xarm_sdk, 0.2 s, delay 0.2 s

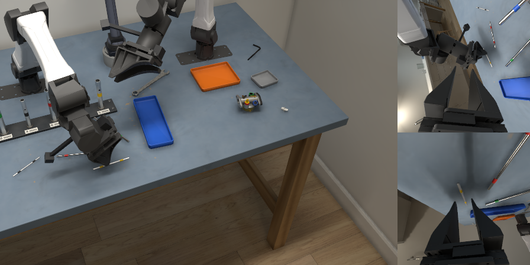R 461 -152 30, -6 54 -84, -100 -9 0, 31. L 365 -80 226, 53 -63 -56, -36 43 -83, 31. Camera 1308 -243 977, -65 28 -71, 36 93 4
right.set_servo_cartesian([460.9, -151.5, 30.3, 179.7, 33.2, -84.8])
right.set_gripper_position(348)
left.set_servo_cartesian([365.4, -79.8, 226.2, -124.4, 0.2, -139.8])
left.set_gripper_position(354)

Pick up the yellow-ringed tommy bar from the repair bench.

right.set_servo_cartesian([461.0, -147.4, 13.5, 180.0, 33.4, -84.7])
left.set_servo_cartesian([365.4, -79.7, 226.2, -124.3, 0.2, -139.8])
